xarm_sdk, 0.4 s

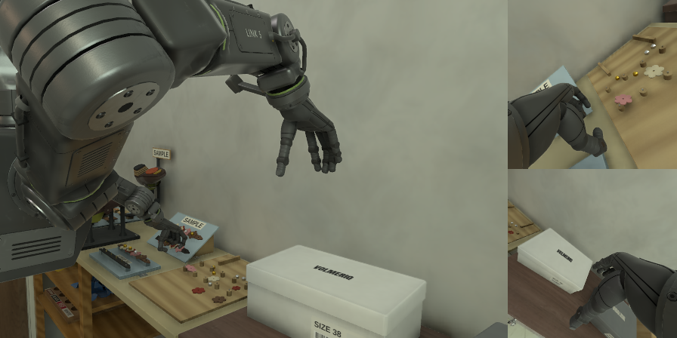R 373 -372 418, 0 0 -100, 100 0 0, 81, tips 13 -10 103, 18 89 104, 3 90 105, -11 90 102, -24 88 86. L 533 283 65, 1 -10 -100, -100 -1 -1, 26, tips 13 -13 90, 13 -65 92, 6 -37 62, -8 -34 55, -18 -33 50. Base. Camera -104 -767 494, 68 72 -13, 73 -68 2
right.set_servo_cartesian([372.9, -371.9, 418.5, -179.9, 0.0, 90.0])
right.set_gripper_position(850)
right.move_thumb(12.5, -10.4, 103.3)
right.move_index(17.7, 89.0, 104.3)
right.move_middle(3.3, 89.6, 105.3)
right.move_ring(-10.5, 89.9, 102.2)
right.move_little(-23.7, 87.8, 85.8)
left.set_servo_cartesian([533.5, 282.8, 65.4, -179.6, -5.7, -89.4])
left.set_gripper_position(271)
left.move_thumb(12.9, -12.7, 90.2)
left.move_index(13.2, -65.2, 91.6)
left.move_middle(5.6, -36.8, 62.4)
left.move_ring(-8.4, -34.1, 55.1)
left.move_little(-18.1, -32.5, 50.1)
base.move(0.0, 0.0, 0.0)

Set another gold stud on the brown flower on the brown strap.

right.set_servo_cartesian([372.3, -372.1, 418.8, -179.9, -0.1, 90.0])
left.set_servo_cartesian([589.9, 185.1, 55.7, -179.8, -1.4, -90.3])
left.set_gripper_position(268)
left.move_thumb(12.8, -12.7, 90.2)
left.move_index(13.0, -65.3, 91.6)
left.move_middle(5.6, -36.8, 62.5)
left.move_little(-17.6, -32.5, 49.3)
base.move(-0.1, 0.2, 0.0)
